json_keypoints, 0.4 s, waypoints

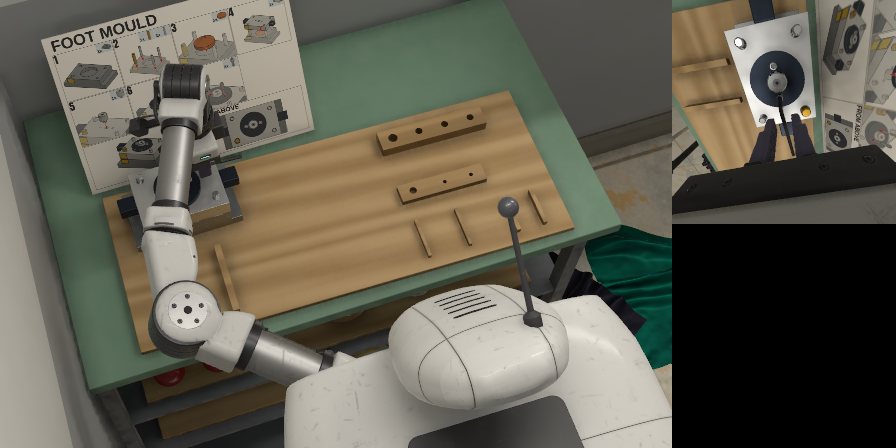R 786 198 143, 2 -2 -100, 100 8 2, 22. Base. Camera -196 278 1684, 46 -15 -88, -30 -95 1
{"arm": {"points": [784.0, 199.6, 262.6, 765.2, 195.9, 142.3, 806.8, 199.3, 143.0]}, "base": [0.0, 0.0, 0.000]}

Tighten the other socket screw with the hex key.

{"arm": {"points": [774.7, 201.3, 282.6, 755.7, 198.9, 162.3, 797.3, 202.3, 162.9]}}
